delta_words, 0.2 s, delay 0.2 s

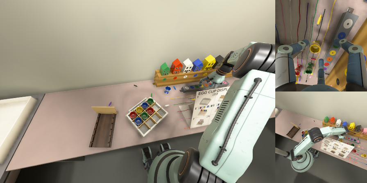R 547 562 458, -1 100 -1, 7 1 100, 76, tips 0 -46 147, 40 23 147, -40 23 146. Base. Camera 685, 0 80 60, 100 0 0

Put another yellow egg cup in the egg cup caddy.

R right 35 down 22 near 9 tipright 1 open 1i501500500m499500500 B500500500
